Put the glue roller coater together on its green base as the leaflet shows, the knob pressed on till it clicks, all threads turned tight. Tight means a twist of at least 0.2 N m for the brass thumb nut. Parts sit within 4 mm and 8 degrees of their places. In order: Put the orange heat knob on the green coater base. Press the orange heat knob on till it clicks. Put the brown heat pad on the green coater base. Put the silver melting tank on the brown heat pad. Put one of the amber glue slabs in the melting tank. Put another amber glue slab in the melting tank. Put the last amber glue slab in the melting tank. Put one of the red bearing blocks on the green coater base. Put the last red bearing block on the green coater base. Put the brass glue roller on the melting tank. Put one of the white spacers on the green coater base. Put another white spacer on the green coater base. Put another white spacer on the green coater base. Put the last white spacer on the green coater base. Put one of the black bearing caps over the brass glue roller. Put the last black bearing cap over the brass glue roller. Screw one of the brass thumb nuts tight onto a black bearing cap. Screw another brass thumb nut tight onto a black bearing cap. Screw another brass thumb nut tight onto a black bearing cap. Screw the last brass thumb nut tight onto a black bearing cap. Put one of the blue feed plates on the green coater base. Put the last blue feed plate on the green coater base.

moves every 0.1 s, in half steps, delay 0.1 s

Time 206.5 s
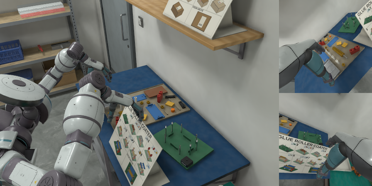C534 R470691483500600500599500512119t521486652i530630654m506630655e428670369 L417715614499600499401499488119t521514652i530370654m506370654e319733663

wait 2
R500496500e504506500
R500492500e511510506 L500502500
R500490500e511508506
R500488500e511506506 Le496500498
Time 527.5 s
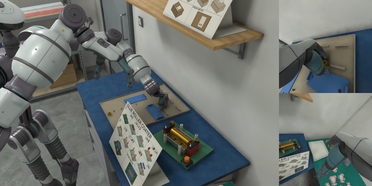C534 R468620455500600501593500464119t521486652i530630654m506630655e378622388 L523775613500600500454500411037t522470653i530414654m505413654e441664661

hold
Lt499498500i500501500m500501500
Lt500494500i500504500m500505500
Lt500491500i500508500m500508500
Lt500494500i500511500m500510500
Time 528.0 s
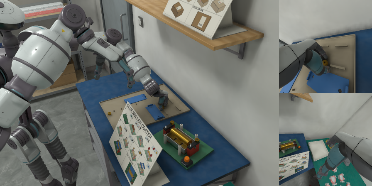C534 R468620455500600501593500464119t521486652i530630654m506630655e378622388 L523774613500600500454500411032t522468654i530415655m505417654e440664662

Lt500494499i500505500m500505500
Lt500494499i500504500m500499500
Lt500494500
Lt500498499m500502499
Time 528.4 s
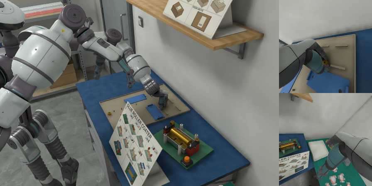C534 R468620455500600501593500464119t521486652i530630654m506630655e378622388 L523774614500600500454500411020t522462653i530423655m505420655e440664662

Lt500496499i500504499m500505499
Lt500493498i499506498
hold
Lt501492498i500507498m501505499
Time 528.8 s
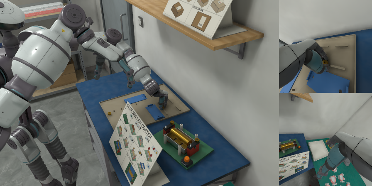C534 R468620455500600501593500464119t521486652i530630654m506630655e378622388 L523775614500600500454500411017t521460653i530424654m505422655e440664662

hold
hold
hold
hold
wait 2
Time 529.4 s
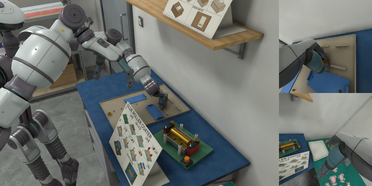C534 R468620455500600501593500464119t521486652i530630654m506630655e378622388 L523775614500600500454500411016t522460653i530425654m506422655e440664662

L498476498
L500448498
L500424498
L500412498t501495499i499503499m500503499e490464520
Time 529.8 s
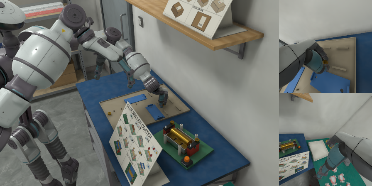C534 R468620455500600501593500464119t521486652i530630654m506630655e378622388 L523767613500600500454500411016t522460653i530425654m506423655e439662663

L502406496t501494499i499504499e492462518
L504408484500502500500t501493498e496468512
L510426462502514500500t501491497i500505498
L518444434502526502500
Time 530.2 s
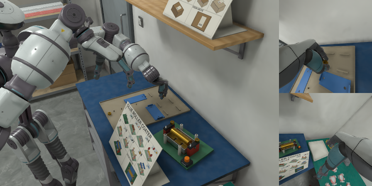C534 R468620455500600501593500464119t521486652i530630654m506630655e378622388 L523748611501600500452500412016t522461653i530425654m506423655e437654667

L525468404500538502500m500504498
L529486386500550500500e534502460
L529498378500556500500e536502456
L529500376500558500500e534504454
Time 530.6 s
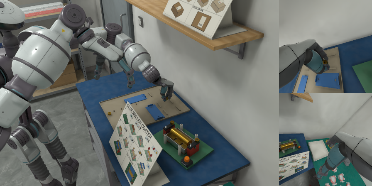C534 R468620455500600501593500464119t521486652i530630654m506630655e378622388 L529742590500600501427500431016t522460653i530425654m506423654e443654662

L531500380498560498500e530504456
L529502384498562498500e528504458
L527504386498562498500e528504458
L527502386498562500500e528504456
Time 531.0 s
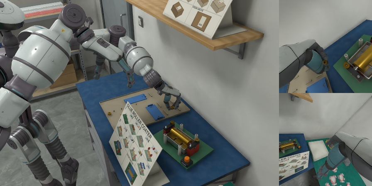C534 R468620455500600501593500464119t521486652i530630654m506630655e378622388 L536742564500600501405500470016t522460653i530425654m506423654e450654652

L529498386498562500500e528502452
L529500386498560498500e528502446
L529502384496560498500e530502438
L531502380496560500500e533502428
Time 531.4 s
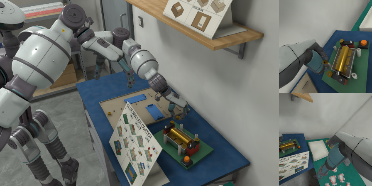C534 R468620455500600501593500464119t521486652i530630654m506630655e378622388 L542742539500600502401499515016t522460653i530425654m506423654e457655640

L531502382498558500500e533502420
L529502384498554498500e531504414
L527500394498546498500e527506416
L525502408498538500500e521510420
